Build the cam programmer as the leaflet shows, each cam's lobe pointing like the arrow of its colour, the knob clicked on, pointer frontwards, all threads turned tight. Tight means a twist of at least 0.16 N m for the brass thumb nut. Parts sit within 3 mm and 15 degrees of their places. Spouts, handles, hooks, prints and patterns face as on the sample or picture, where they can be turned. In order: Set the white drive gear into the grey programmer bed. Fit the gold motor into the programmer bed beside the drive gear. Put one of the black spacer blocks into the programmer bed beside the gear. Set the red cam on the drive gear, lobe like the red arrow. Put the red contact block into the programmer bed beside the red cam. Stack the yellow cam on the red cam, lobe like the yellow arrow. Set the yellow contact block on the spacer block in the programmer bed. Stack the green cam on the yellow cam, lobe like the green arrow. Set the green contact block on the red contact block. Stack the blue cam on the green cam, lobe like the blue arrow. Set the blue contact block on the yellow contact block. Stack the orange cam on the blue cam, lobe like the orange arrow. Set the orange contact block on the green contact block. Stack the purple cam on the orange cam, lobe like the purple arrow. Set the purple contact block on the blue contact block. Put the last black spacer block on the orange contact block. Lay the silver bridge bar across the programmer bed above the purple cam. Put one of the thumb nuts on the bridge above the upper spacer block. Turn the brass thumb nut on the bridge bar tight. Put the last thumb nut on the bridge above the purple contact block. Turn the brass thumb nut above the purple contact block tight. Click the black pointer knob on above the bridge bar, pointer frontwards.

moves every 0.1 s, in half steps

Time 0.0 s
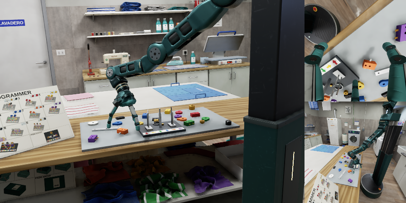C514 R465602550500600500437500578148t500416653i573542653m427542653e507522532

hold
B497500500
B489500500
B479500500
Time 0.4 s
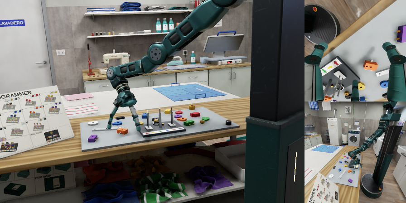C514 R466603548501600499437501578148t500416653i573542653m427542653e508522531

B468500500
B459500499
B451500499
B444500499
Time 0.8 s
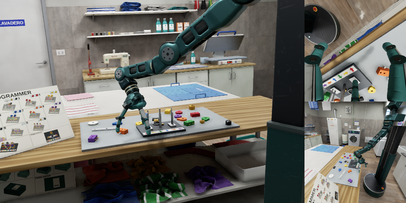C514 R479602533500600500437500578148t500416653i573542653m427542653e519522518

B439500499
B436500499
B434500500
B434500500
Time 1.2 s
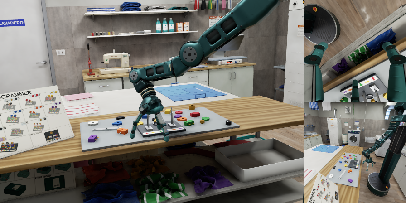C514 R497602511500600500437500578148t500416653i573542653m427542653e537522496

B436500499
B440500499
B445500499
B452500499
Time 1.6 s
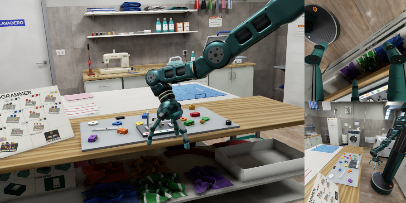C514 R514602491500600500437500578148t500416653i573542653m427542653e554522475

B460500500
B469500500
B479500500
B490500500
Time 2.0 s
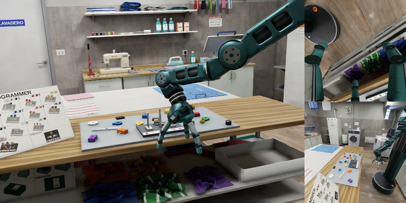C514 R522602481500600500437500578148t500416653i573542653m427542653e563522464

B499500503
B507500512
B514500525
B521501538
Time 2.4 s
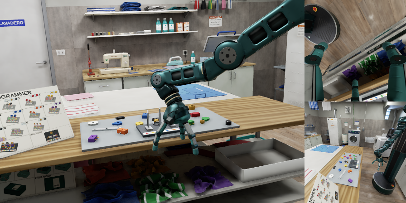C514 R516602479500600500434500575148t500416653i573542653m427542653e560522463

R496500497 B527501549
B531502557
B535502564
B539503570
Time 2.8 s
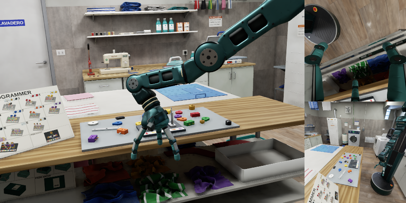C514 R495602466500600500421500561148t500416653i573542653m427542653e543522459

B541503573
B542503575
B542503574
B540503572
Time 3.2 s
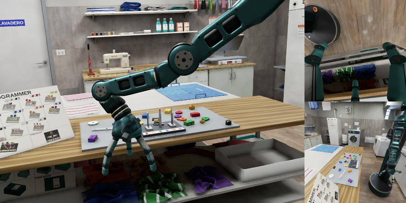C514 R473602446500600500409500541148t500416653i573542653m427542653e522522450

R501500497 B538503568
B535502562
R502500499 B530502553
B524502544
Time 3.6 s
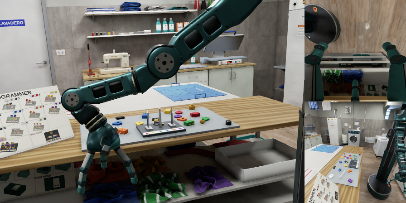C514 R460602426501600500403501524148t500416653i573542653m427542653e506522438

B519501533
R503498501 B512501520
B506501509
R502496503 B506501500
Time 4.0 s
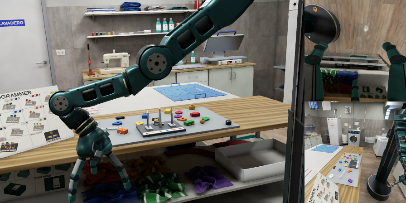C514 R456602420501600500402501519148t500416653i573542653m427542653e500521433

B513501491
R499500503 B525500481
B537500470
B547499463
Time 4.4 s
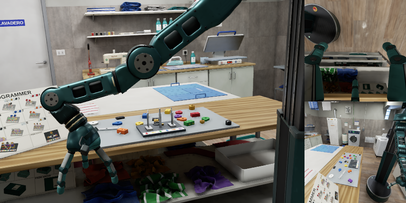C514 R444602430500600500403500524148t500416653i573542653m427542653e490522439

R491506505 B554498457
B559497452
B563497451
B564497452
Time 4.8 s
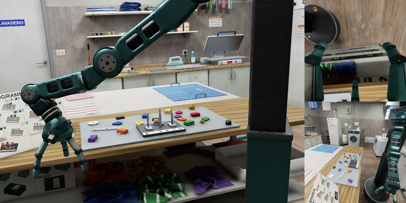C514 R417602457500600500407500537148t500416653i573542653m427542653e466522459

B563497452
B560497454
B555497459
B548497465
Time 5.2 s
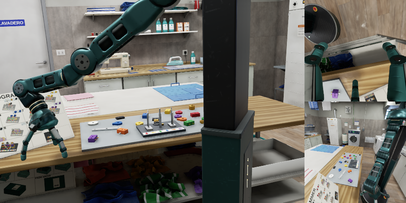C514 R395603486501600500413501549148t500416653i573542653m427542653e444522482

B539498472
R505496497 B528498481
B516499490
R503496494
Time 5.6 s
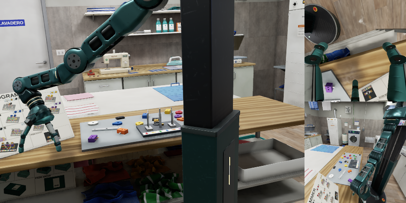C514 R388602499501600499416501554148t500416653i573542653m427542653e434522494

hold
hold
hold
hold
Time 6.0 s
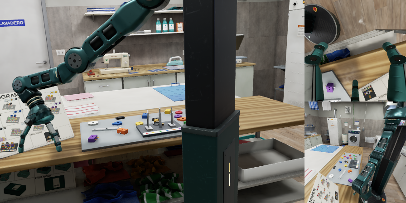C514 R389602497500600500416500554148t500416653i573542653m427542653e434522494

hold
hold
hold
hold
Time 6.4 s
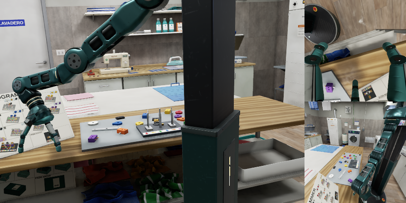C514 R388602498500600500416500554148t500416653i573542653m427542653e434522494

hold
R487500505501498506500t500504500i497498500m503498500
R470498512502498515500t500509500i492495500m508495500
R452484520506494527500t500512500i490494500m510494500
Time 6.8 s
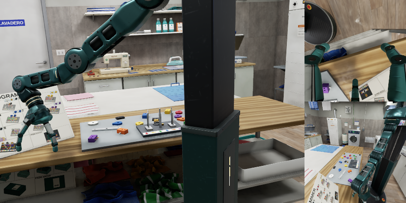C514 R384601499492600501415493553138t500423653i567539653m433539653e434522494

R439470530510490534500t500510500i491495500m509495500
R432452538512488537500t500507500i491495500m509495500
R428436547514486538500t500505500i491495500m509495500
R434428551518484536500t500505500i491495500m509495500
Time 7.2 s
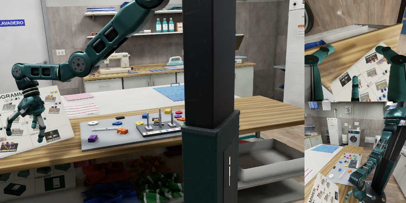C514 R367589508465593508416465542114t500432653i556532653m444532653e437525495

R441420554519484533500t500506500i491495500m509495500
R448414554518486529500t500507500i490495500m510495500
R451412555521486525500t500508500i490494500m510494500
R460412555523486521500t500508500i490494500m510494500
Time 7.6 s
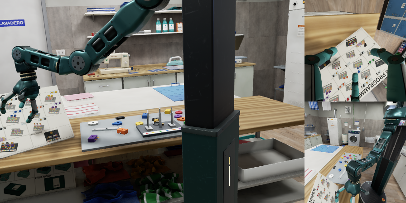C514 R355570521445582516422443525091t500441653i544526653m456526653e437524497

R468412553522488519500t500508500i490494500m510494500
R476426548520490514500t500508500i496497500m504497500
R488446548520488507500t500508500i496498500m504498500
R509468561525484495500t500511500
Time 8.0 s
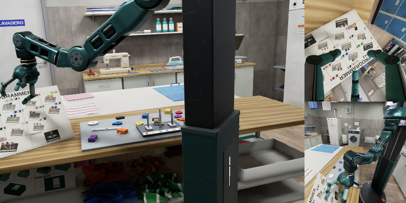C514 R351555532436574522425434508074t500452653i538522653m463522653e435521500

R532488576531478482500t500507499i488493497m512493497
R547496588533472472500t500501500i499499500m501499500
R559496593531466466500t500503499i498499499m502499499
R572496588529462461500t500502500i505503501m495503501
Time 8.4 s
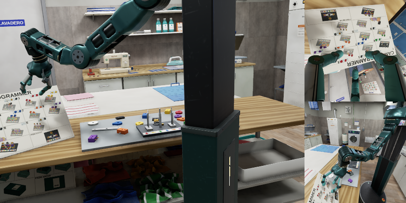C514 R363554552447581527415453475063t500457652i533519652m467519652e436519506

R582496580523458455500
R591498568514454448500
R594500562506450446500
R593498563501444449500
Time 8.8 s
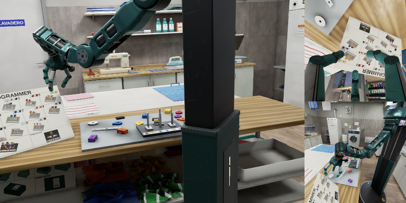C514 R383554567472594519420488441066t500459652i536521653m464521653e439519513

R587496568500438454500
R579496579498428460500
R575498589494420464500
R568502588489418472500
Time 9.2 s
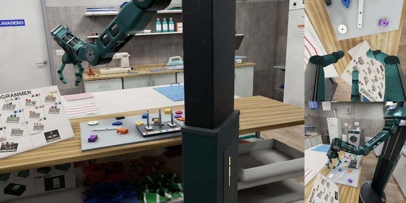C514 R401554585493600506464503407067t500459652i536521653m464521653e446519523

R558508587487420477500
R542508587492426486500
R525504585498434497500
R513502568501450502500
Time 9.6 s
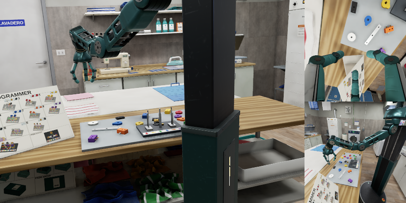C514 R409555604501600499516499401067t500459652i536521653m464521653e452513536

R508502546503468501500
R503500521503484501500
R500500504501494502500
hold
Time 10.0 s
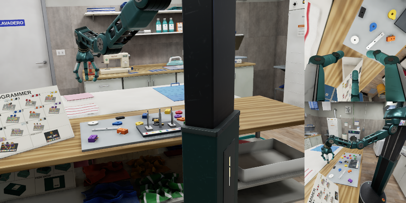C514 R410555608500600500527500404067t500459652i536521653m464521653e454509539

hold
hold
hold
R499502498
R499508498e500510500
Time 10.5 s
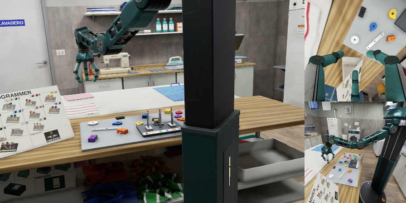C514 R410556608500600500527500404067t500459652i536521653m464521653e455510539

R500520500e500520500
R500530500e500530500
R500540500e500536500
R500546500e500540500
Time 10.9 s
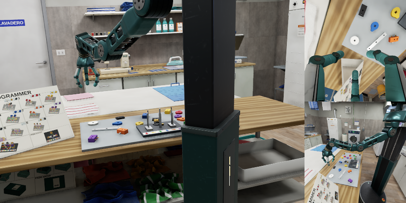C514 R410564608500600500526500404067t500459652i536521653m464521653e455516539

R500544500e500540500
R500540500e500540500
R500538500e500540500
R500540500e500540500
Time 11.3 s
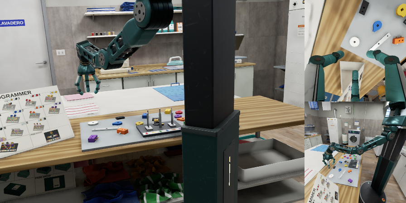C514 R410573608500600500526500404067t500459652i536521653m464521653e455525539

R500540500e500538500
R500538500e500538500
R500536500e500538500
R500538500e500538500
